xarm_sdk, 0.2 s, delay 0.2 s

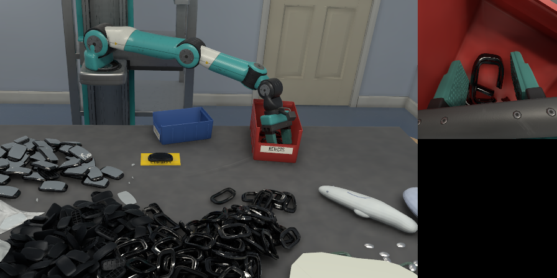R 597 519 34, 37 21 -91, 49 -87 0, 56. Camera 1950 74 784, -87 13 -47, 11 99 6
arm.set_servo_cartesian([596.6, 519.0, 34.4, -179.8, -25.1, 29.0])
arm.set_gripper_position(508)

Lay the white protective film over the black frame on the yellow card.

arm.set_servo_cartesian([592.0, 516.6, 66.9, -179.8, -25.1, 29.0])
